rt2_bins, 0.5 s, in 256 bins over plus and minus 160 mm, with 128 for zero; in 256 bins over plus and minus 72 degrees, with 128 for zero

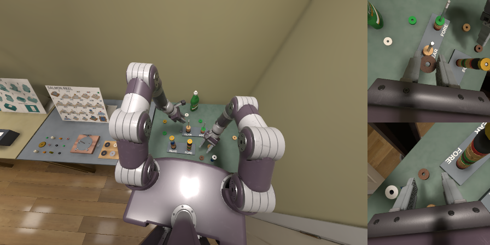R 315 -75 101, -48 30 -82, 52 85 1, 50. L 459 100 202, 19 -50 -85, -94 -35 -1, 32. Base. Camera 10 13 915, 51 10 -86, 18 -98 0

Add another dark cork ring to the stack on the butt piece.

0 97 130 102 128 128 153 120 130 117 136 128 128 129 181 128 128 128
